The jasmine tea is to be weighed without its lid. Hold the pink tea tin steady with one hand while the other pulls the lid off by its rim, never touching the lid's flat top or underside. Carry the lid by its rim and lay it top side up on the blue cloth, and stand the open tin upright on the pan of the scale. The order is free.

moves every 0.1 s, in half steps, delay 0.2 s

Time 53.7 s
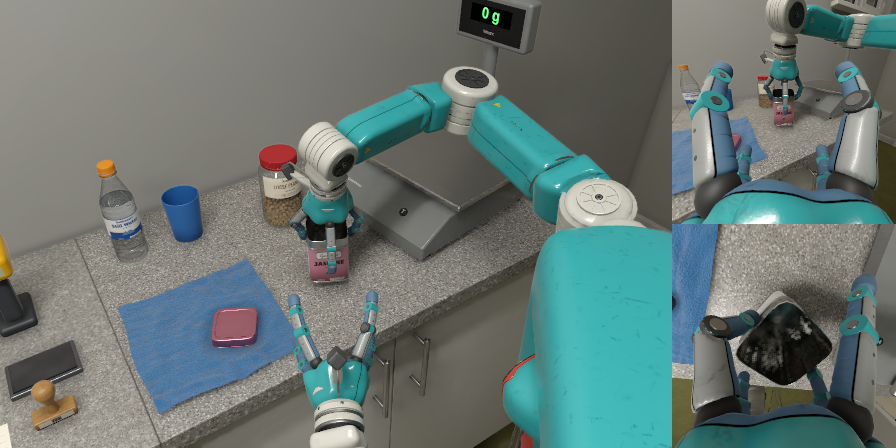C537 R496653457497593537600500508069t500458623i585500618m500539623r424500622e556604480 L499643388496485599571430492126t500572623i572500623m500428623r429500623e522691280

R502480500518500501500e490478490
R504490501510500500500e495490495
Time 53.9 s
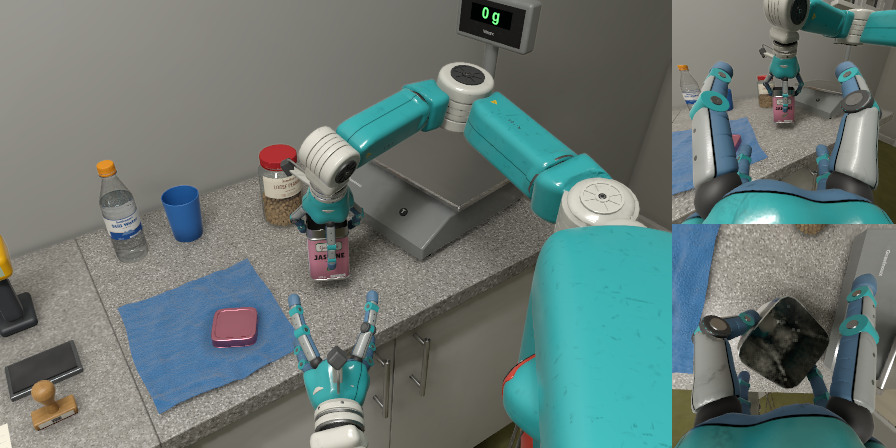C537 R495651457496590544600500509069t500458623i585500618m500539623r424500622e555602479 L498643388496485599571430492126t500572623i572500623m500428623r429500623e522691280

R502492500e500494498
Re502494500
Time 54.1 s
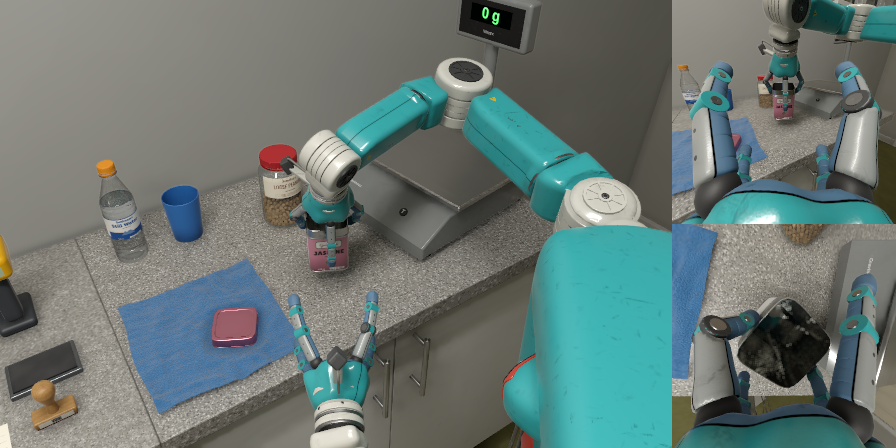C537 R496649457496587549600500509069t500458623i585500618m500539623r424500622e554600478 L499643388496485599571430492126t500572623i572500623m500428623r429500623e522691280

hold
hold
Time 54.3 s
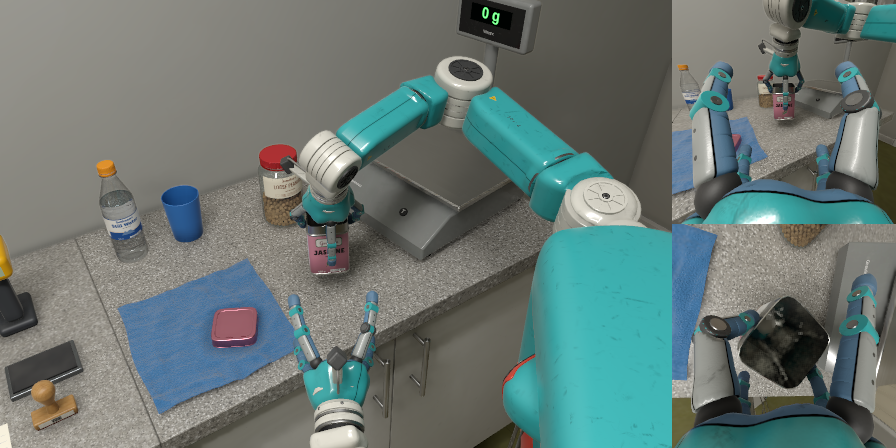C537 R496649457496587550600500509069t500458623i585500618m500539623r424500622e554599477 L498643388496485599571430492126t500572623i572500623m500428623r429500623e522691280

R507482505500496500500
R515464513500492500500
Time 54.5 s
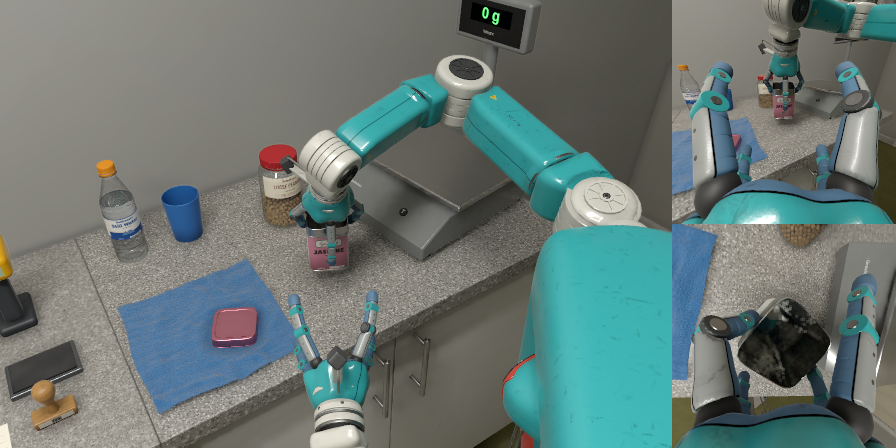C537 R496649457496587550600500509069t500458623i585500618m500539623r424500622e554599477 L499643388496485599571430492126t500572623i572500623m500428623r429500623e522691280

R528440527500488500500 L502496500
R538424538500486500500
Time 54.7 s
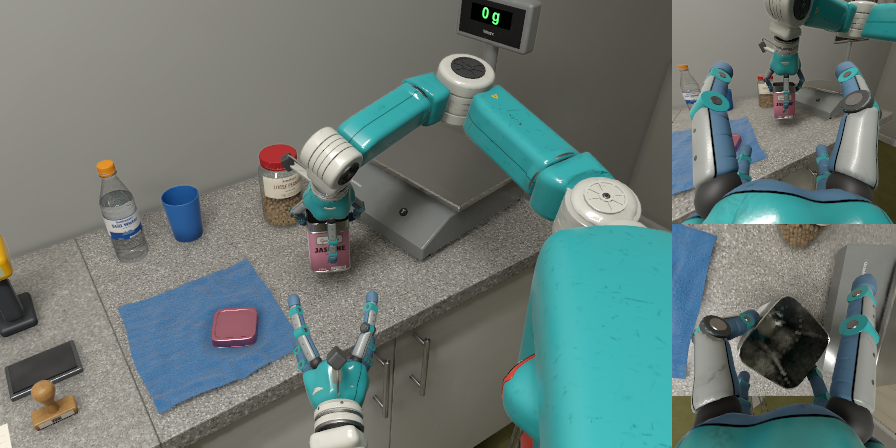C537 R496647458495587550599500511069t500458623i585500618m500539623r424500622e554598478 L498643388496485599571430492126t500572623i572500623m500428623r429500623e522691280

R546418548500484500500
R554422557500482500500
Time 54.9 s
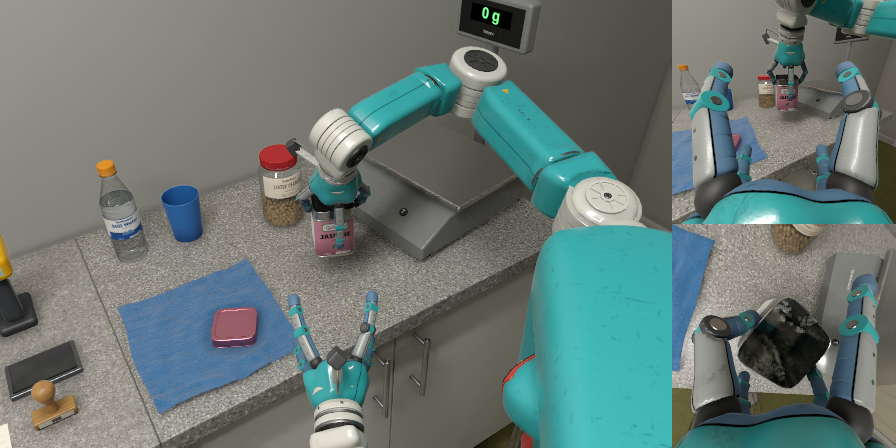C537 R499641461493587549599500515069t500458623i585500618m500539623r424500622e559596479 L498643388496485599571430492126t500572623i572500623m500428623r429500623e522691280

R561436566500480500500
R569452572500480500500
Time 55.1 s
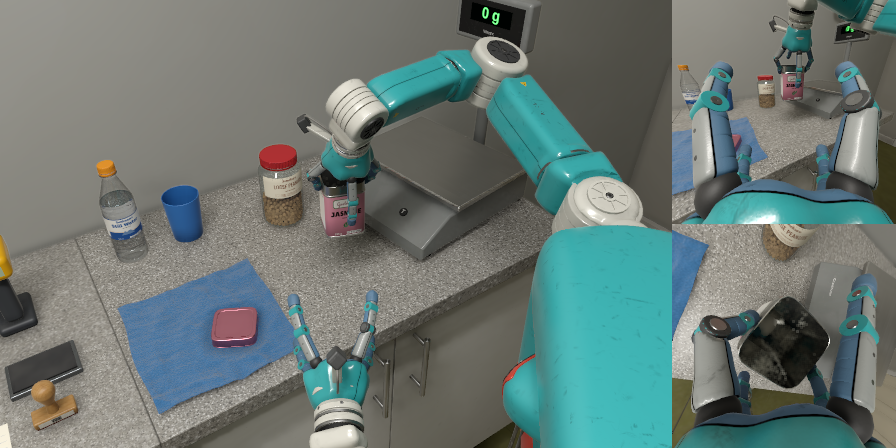C537 R504632467490587548598500521069t500458623i585500618m500539623r424500622e567593482 L498643388496485599571430492126t500572623i572500623m500428623r429500623e522691280

R572470578500482500500
R572486580500484498500
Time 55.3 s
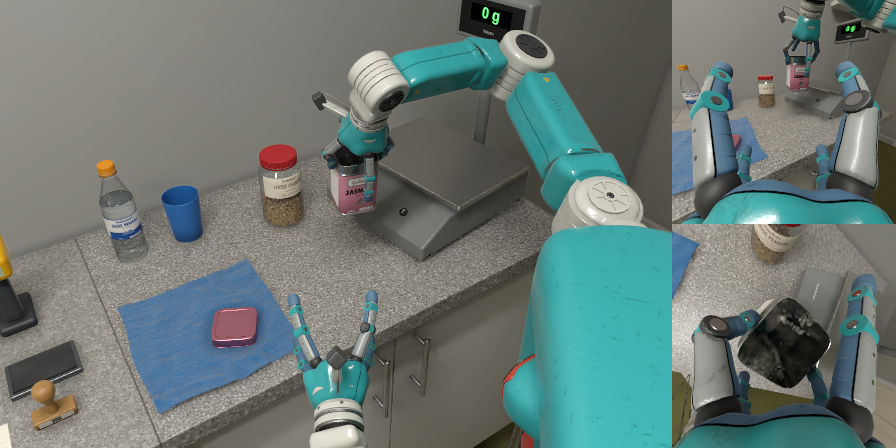C537 R511626475486587547596500529069t500458623i585500618m500539623r424500622e578592484 L498643388496485599571430492126t500572623i572500623m500428623r429500623e522691280

R574496582500484498500
R574498582500484500500
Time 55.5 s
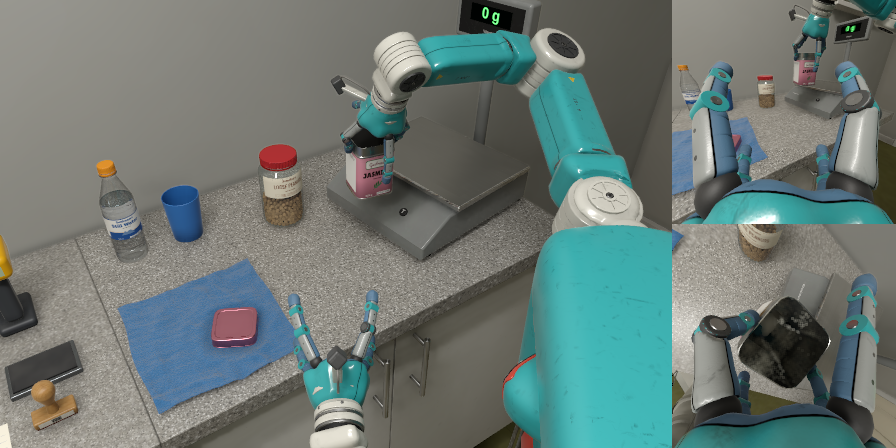C537 R521624486483587545593500536069t500458623i585500618m500539623r424500622e597592485 L498643388496485599571430492126t500572623i572500623m500428623r429500623e522691280

R574500580500484500500
R574500582500484500500
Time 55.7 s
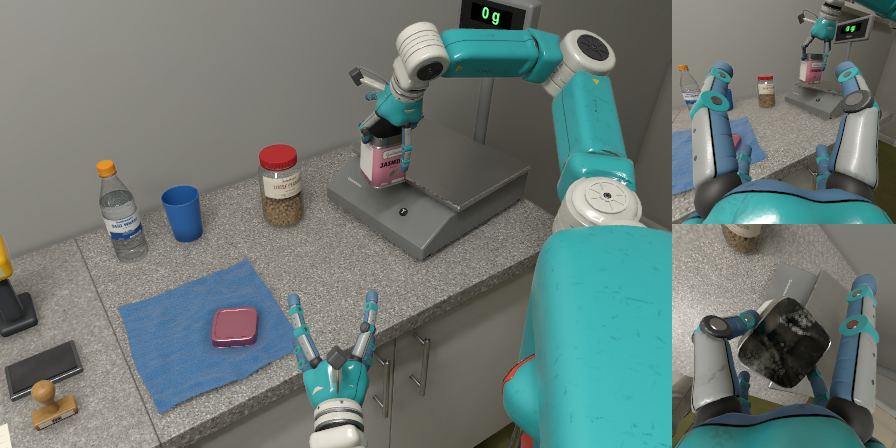C537 R527624492481588544591500541069t500458623i585500618m500539623r424500622e604593484 L498643388496485599571430492126t500572623i572500623m500428623r429500623e522691280

R573500582500484500500e578512471
R570500580500484500500e562516474
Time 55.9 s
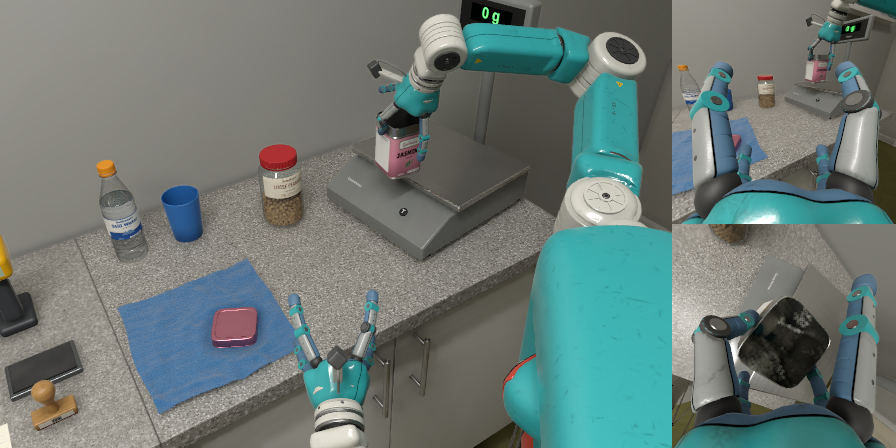C537 R535624501478588543589500546069t500458623i585500618m500539623r424500622e615593481 L499643388496485599571430492126t500572623i572500623m500428623r429500623e522691280

R564508571500486500500
R554516559500490498500
